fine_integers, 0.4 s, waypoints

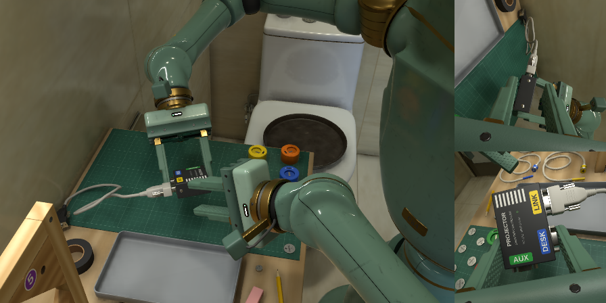R 509 -203 98, 19 82 -54, 97 -25 -5, 62. L 528 -102 152, 44 -79 -43, -3 -50 87, 32. Camera 710 353 678, -33 -67 -66, -89 45 0
50876,-20277,9840,-18530,-13908,-9709,6174,52759,-10229,15242,20392,2412,4924,3174

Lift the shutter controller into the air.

49933,-19550,10087,-16705,-15305,-9474,5168,52743,-10225,15246,20390,2410,4922,3174
